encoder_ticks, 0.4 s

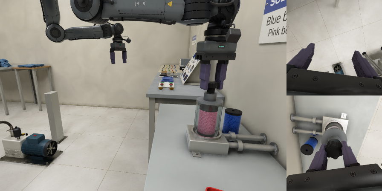R joints 17 13 39 71 -34 -93 -81, 454 -534 198, 0 0 -100, -96 28 0, 37. L joints -4 -1 -4 106 11 -101 108, 409 219 220, 2 -5 -100, -90 -43 1, 94. Torso joints 685. Base. Camera 67 -870 297, 42 87 -27, 90 -43 0
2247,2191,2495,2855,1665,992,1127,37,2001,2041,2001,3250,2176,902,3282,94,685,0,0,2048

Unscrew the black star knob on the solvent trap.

2271,2233,2510,2790,1382,1010,804,20,2000,2042,2001,3250,2176,902,3281,94,685,0,0,2048
